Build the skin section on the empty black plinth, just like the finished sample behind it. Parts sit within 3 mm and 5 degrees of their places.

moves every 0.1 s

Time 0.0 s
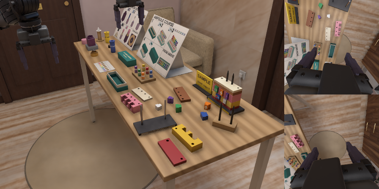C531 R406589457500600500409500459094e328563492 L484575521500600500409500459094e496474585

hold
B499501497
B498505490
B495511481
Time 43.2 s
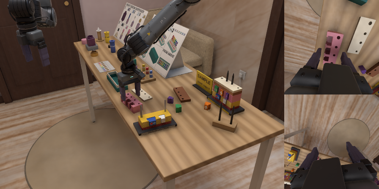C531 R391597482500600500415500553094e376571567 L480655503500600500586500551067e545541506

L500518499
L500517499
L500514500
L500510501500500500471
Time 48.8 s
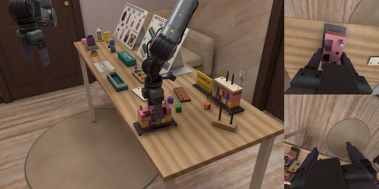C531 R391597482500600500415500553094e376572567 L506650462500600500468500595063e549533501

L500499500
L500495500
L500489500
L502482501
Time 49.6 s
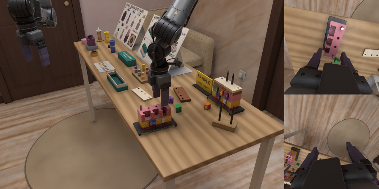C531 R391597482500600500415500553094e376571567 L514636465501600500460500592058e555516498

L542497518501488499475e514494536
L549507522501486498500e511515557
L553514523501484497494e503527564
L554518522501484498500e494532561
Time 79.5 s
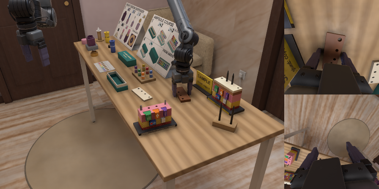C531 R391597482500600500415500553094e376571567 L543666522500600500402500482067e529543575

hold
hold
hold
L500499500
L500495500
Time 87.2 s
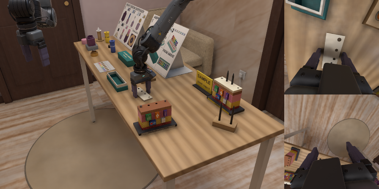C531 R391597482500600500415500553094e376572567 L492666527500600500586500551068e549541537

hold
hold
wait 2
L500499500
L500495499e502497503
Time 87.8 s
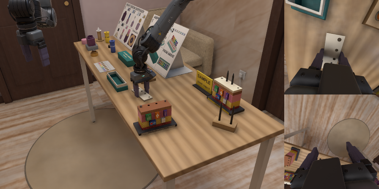C531 R391597482500600500415500553094e376572567 L492666527500600500586500551049e549541537

L501490497500498500500
L502483491500493500500
L504475483500488500500
L507469472500481500500
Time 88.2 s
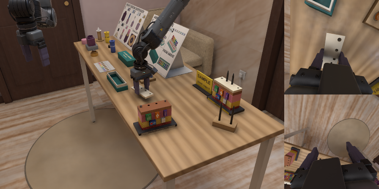C531 R391597483500600500415500553094e376572567 L493658523500600500580500560049e552536537

L508467463500475500500
L509467456500471500500
L510468453500469500500
L511470451500468500500
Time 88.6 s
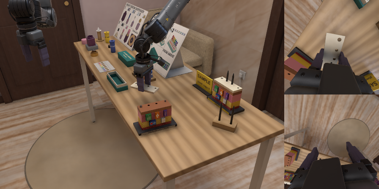C531 R391597482500600500415500553094e376572567 L497643504499600499548501588049e555531538

L512473450501468500500
L511478449501468500500
L511484447500468499500
L511493448500470499500
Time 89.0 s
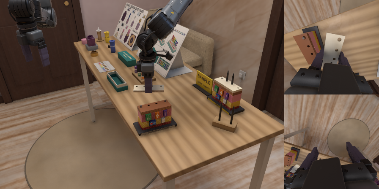C531 R391597482500600500415500553094e376572567 L502633482500600499501501600049e552537531

L510500451500474500500
L508506460500481500500
L506509471500487500500
L504508484500493500500
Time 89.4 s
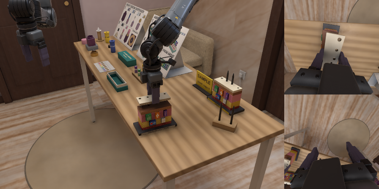C531 R391597482500600500415500553094e376572567 L505635464500600500470500595049e547543520

L502505493
hold
L500501499
hold
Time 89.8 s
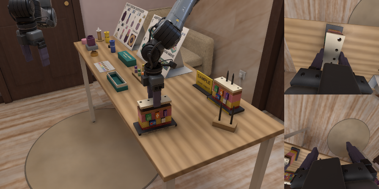C531 R391597482500600500415500553094e376572566 L506637462500600500468500595049e547544519

hold
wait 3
L500502500500499500500
L499503500
L499503500
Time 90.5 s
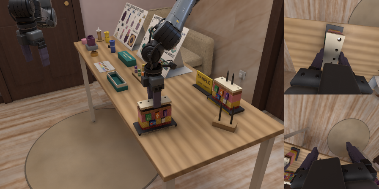C531 R391597482500600500415500553094e376572566 L506637462500600500467500594049e546544519

L500503500
L500504500
L500505500
L500505500
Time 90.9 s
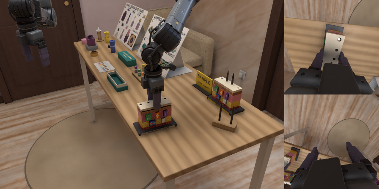C531 R391597482500600500415500553094e376572566 L506639462500600500467500594049e546545519

L500504500500500500513
hold
hold
hold
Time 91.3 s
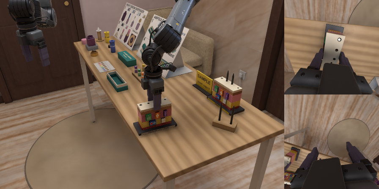C531 R391597482500600500415500553094e376572567 L506640462500600500467500594060e545545519

hold
hold
L500499500
L500496500
L501491500
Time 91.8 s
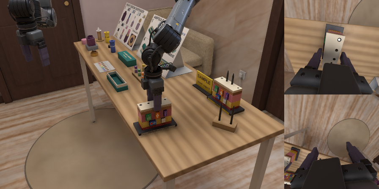C531 R391597482500600500415500553094e376572567 L506640462500600500467500595062e546545519

L504485500
L509481499500500500492
L519482498500501500500e513482500
L530486497500502500483
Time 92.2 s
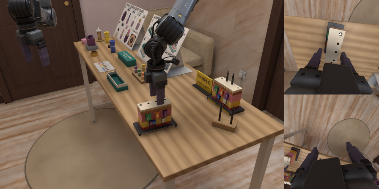C531 R391597482500600500415500553094e376572567 L510632461500600500468500595062e550540519

L543493495500502500500
L551499495501502500472
L555502495500503500500
L556503494500503500487
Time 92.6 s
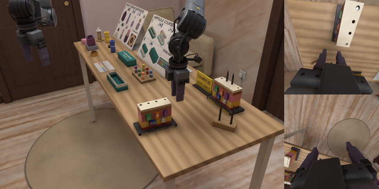C531 R391597482500600500415500553094e376572567 L532631459500600500472500596034e555532522

L557503495500503500500
L557503493500503500496
L557503494500503500500
L556503494499503499500
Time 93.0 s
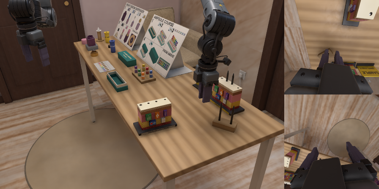C531 R391597482500600500415500553094e376572567 L557632456499600501476499597022e557527520

L553504495499503499500
L548505495
L539506495500501500500
L528506497500501499500
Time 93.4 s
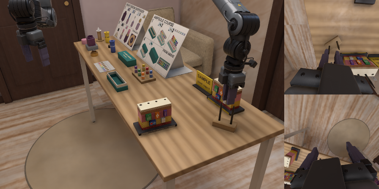C531 R391597482500600500415500553094e376572567 L579634454499600500479500598022e556525511

L516505499500501499500
L508504500
hold
L500501500
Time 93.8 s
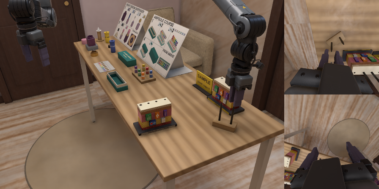C531 R391597482500600500415500553094e376572567 L583636453500600500480500598022e555526508

hold
hold
hold
L500503500
L499508500
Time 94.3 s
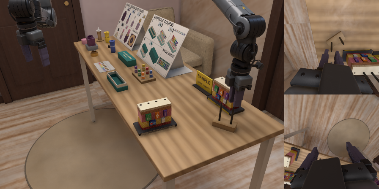C531 R391597482500600500415500553094e376572567 L583637453500600500480500598022e555526507

L498514499
L499519499
L499522500
L500522500
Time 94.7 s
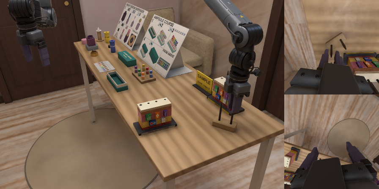C531 R391597482500600500415500553094e376572566 L583645453500600500480500598022e551531503

L500517500
L500511499500500500478
L501506500
hold
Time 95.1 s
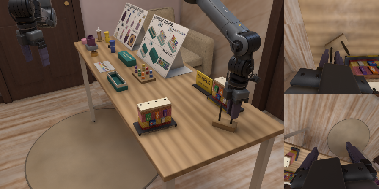C531 R391597482500600500415500553094e376572566 L583650453499600500480500598021e546536499

hold
hold
hold
L500499500
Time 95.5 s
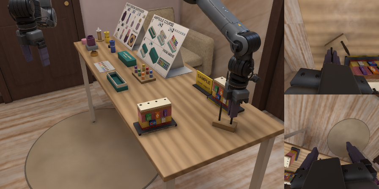C531 R391597482500600500415500553094e376572567 L583650453500600500480500598007e546536499

L500495500
L500490500
L500481500
L500473500
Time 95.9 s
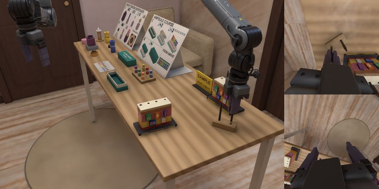C531 R391597482500600500415500553094e376572567 L583644453500600500480500598007e550532503

L500466500
L499462500
L493463501e513482520
L486467502e507494525
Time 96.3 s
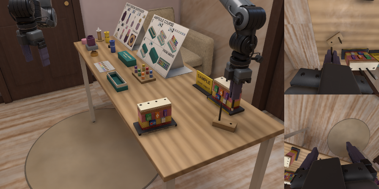C531 R391597482500600500415500553094e376572567 L581627453500600500480500598007e558522511

L475474504500498500500e505499526
L464481505e503501523
L453488506501498501500
L445494506501497501500
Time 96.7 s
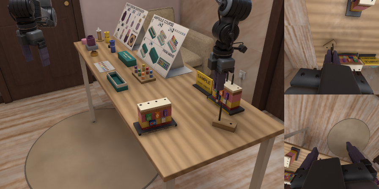C531 R391597482500600500415500553094e376571567 L563620455500600500477500597007e559522522

L441498506500497501500
L441500506500497501500e498506505
L441501507500497501500e498505498
L442500506500497500500
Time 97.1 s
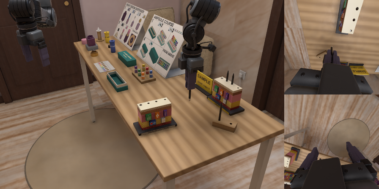C531 R391597482500600500415500553094e376571567 L537619459500600500473500596007e558525525

L441500506500497500500e496506488
L442500506500498501500e497501480
L445501506500498501500e499494471
L450502506501498501500e497495467
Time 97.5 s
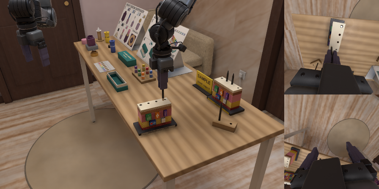C531 R391597482500600500415500553094e376571567 L512620462501600500469501595007e557526516

L459503505501498501500e495493467
L470504503e495494473
L483504501
L492504501500500500500
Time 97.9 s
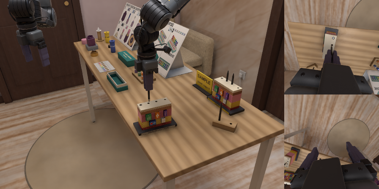C531 R391597482500600500415500553094e376571567 L500621463500600500468500595007e555524505

hold
L500501500
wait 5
L500501500
L500502500
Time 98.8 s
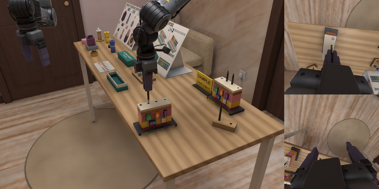C531 R391597482500600500415500553094e376571567 L500622463500600500468500595007e554525504

L500503500
L500503500
L500504500
L500505500
